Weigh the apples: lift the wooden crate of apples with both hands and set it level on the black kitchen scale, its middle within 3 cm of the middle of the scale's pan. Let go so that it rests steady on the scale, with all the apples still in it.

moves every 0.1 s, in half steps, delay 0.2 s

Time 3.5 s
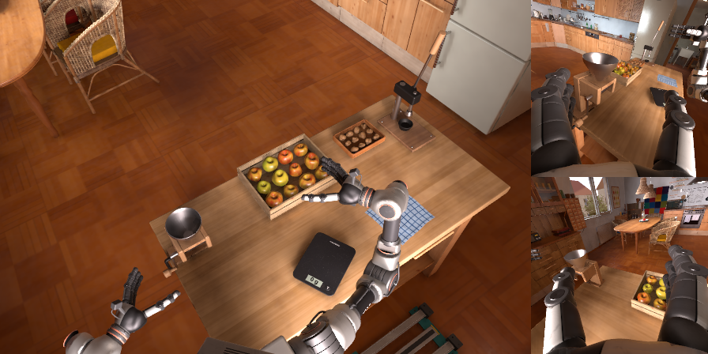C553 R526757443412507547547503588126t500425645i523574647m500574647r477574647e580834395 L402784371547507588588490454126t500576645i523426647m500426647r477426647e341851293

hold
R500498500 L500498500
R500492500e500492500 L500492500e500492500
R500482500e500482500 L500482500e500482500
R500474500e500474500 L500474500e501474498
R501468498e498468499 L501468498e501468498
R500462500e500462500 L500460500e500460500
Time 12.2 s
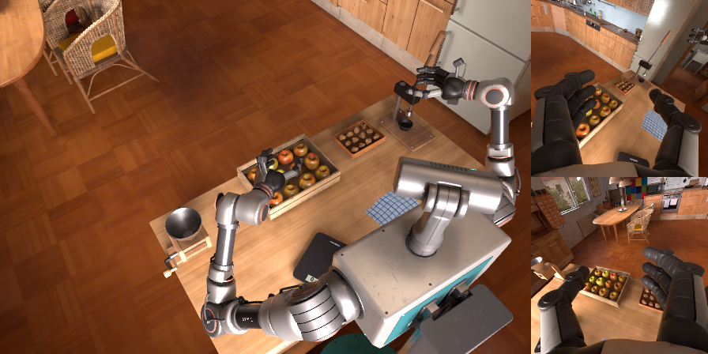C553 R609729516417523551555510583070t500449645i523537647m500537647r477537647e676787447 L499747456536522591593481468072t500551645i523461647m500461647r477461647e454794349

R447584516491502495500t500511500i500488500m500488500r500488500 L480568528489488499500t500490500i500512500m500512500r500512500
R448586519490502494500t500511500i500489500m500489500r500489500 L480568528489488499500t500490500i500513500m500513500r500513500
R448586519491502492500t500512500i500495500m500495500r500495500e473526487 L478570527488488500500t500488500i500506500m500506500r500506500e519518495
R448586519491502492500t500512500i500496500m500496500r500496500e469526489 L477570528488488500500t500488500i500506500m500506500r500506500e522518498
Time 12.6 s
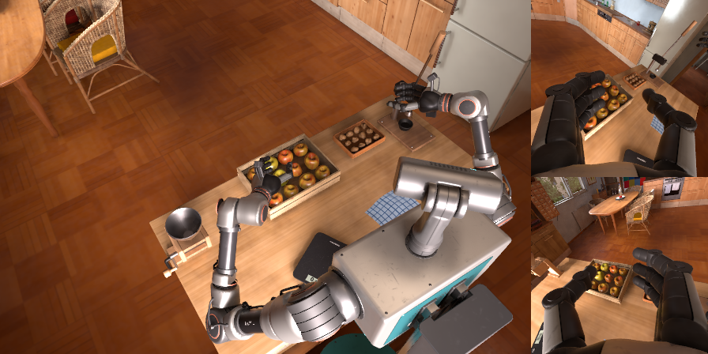C553 R598746519419529551556513582048t500459645i523525647m500525647r477525647e673792444 L494760461529528592595478477050t500541645i523473647m500473647r477473647e456796347

R446586518491502492500t500512500e471524490 L477570528488488500500t500488500e518516501
R449584517492502493500t500512500i500498500m500498500r500498500e471522490 L477568528488488498500t500487500e517512503
R451584518491502492500t500506498i500496499m500496499r500496499e470520492 L480568528488488498500t500496499i500503499m500503499r500503499e520512505
R451586518491504492500t500502500i500499500m500499500r500499500e468518496 L480570528488486500500t500489496i500506498m500506498r500506498
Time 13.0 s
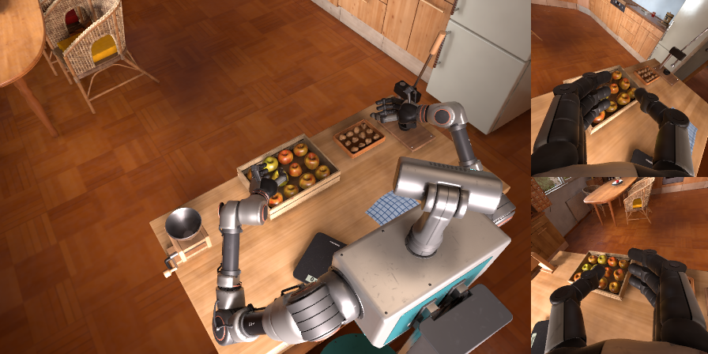C553 R587765523421537549558515580031t500472645i523520647m500520647r477520647e666797441 L489776467521535591596477487031t500529645i523480647m500480647r477480647e460800346

R449586517491504492500t500501500e467516497 L479572529488486500500t500496500i500500499m500500499r500500499
R448586519489502491500t500509498i500497499m500497499r500497499e463514500 L479572529487486499500t500493498i500502499m500502499r500502499
R450586520489502491500t500501500i500501500m500501500r500501500e460512502 L477570528487486499500t500501501i500497501m500497501r500497501
R451586518489502491500t500502500i500499500m500499500r500499500e460512502 L478572527487486499500t500500501
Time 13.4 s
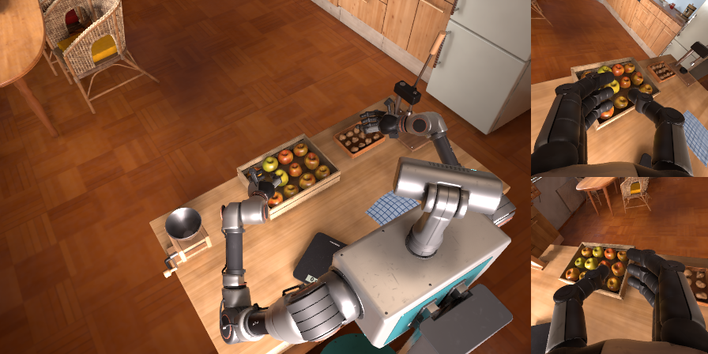C553 R574786528425546547560518578023t500477644i523518646m500518646r477518646e657802440 L484794475512545589597475500019t500520644i523483646m500483646r477483646e466803348

R451586518489504491500t500499501i500502501m500502501r500502501e459510504 L480572528487486499500
R452586519489504491500e458508506 L479572529485484498500
R452586519489504491500e456506509 L479572529484484500500
R454588520489504491500e452504512 L479574529484484500500
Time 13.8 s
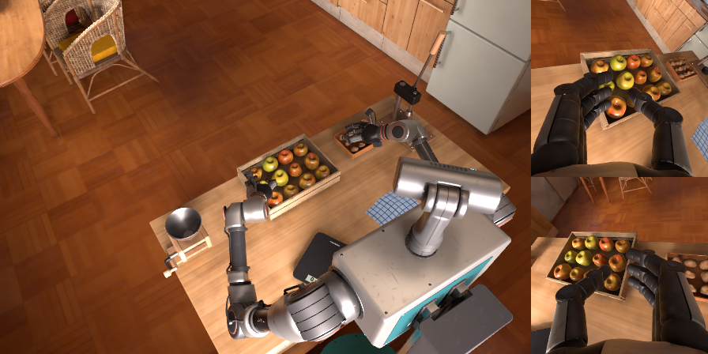C553 R563806532429555544563521575022t500479645i523518647m500518647r477518647e648804441 L479810481503554584596474513021t500520645i523482647m500482647r477482647e471805352

R456586521489504491500e451500513 L481572529485484498500
R461576517491502492500e456498512 L482564524488486500500
R469562514492502493500e462498510 L485552519491490500500
R478546510 L489540515496494500500
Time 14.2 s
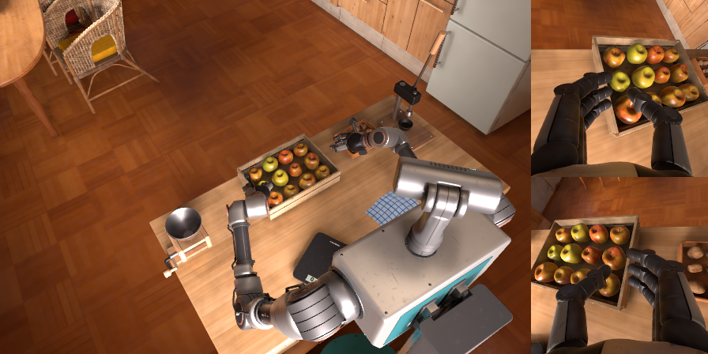C553 R554824536433562541565523572022t500479645i523519647m500519647r477519647e637805444 L474826487494562578594476526021t500520645i523481647m500481647r477481647e475805359

R484532507 L492528509
R494516503 L495514504
R497504501 L500504500
hold
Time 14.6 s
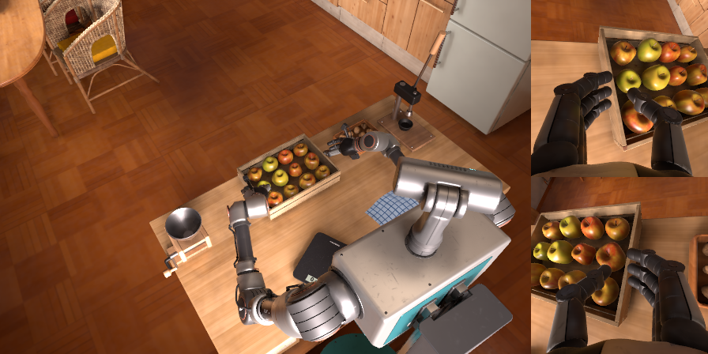C553 R550832538435564540566523571022t500479645i523519647m500519647r477519647e633804445 L472832489493564577593476529021t500520645i523481647m500481647r477481647e477805361

hold
R496510507 L496510507
R492524514 L493522512
R489536519 L489536519
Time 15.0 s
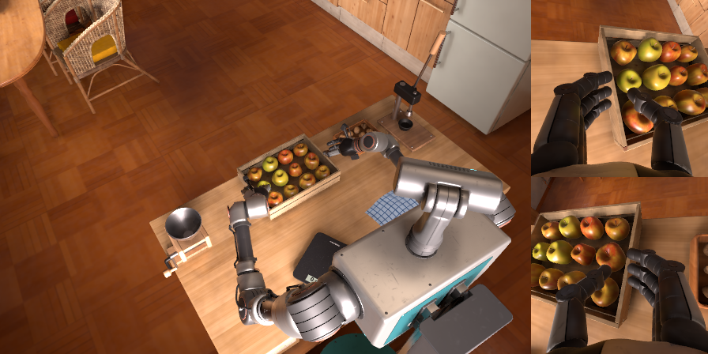C553 R550832538435564540566523571022t500479645i523519647m500519647r477519647e633805445 L473832489493564577593476529021t500520645i523481647m500481647r477481647e477805361

R487546523 L487546523499498502500
R485552526500500500500 L487550523
R484552523 L487550523500500500500
R486544517 L488544521
